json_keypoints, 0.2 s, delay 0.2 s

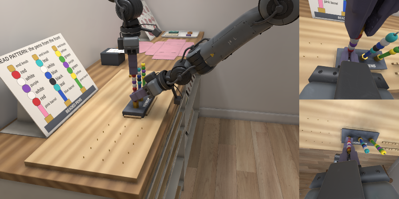R 328 45 186, 0 0 -100, 25 -97 0, 13. L 327 45 86, 84 -13 -53, -15 -99 0, 10. Base. Camera 65 935 502, 21 -88 -42, -98 -21 -4
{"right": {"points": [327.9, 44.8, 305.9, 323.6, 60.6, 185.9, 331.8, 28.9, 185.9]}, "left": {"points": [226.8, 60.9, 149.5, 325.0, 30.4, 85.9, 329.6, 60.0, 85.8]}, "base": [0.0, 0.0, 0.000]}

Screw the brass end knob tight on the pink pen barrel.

{"right": {"points": [327.6, 45.4, 305.9, 323.7, 60.6, 185.9, 331.4, 29.7, 185.9]}, "left": {"points": [226.7, 60.2, 149.7, 323.6, 21.2, 85.8, 330.9, 69.1, 86.0]}, "base": [-0.1, 0.0, 0.000]}
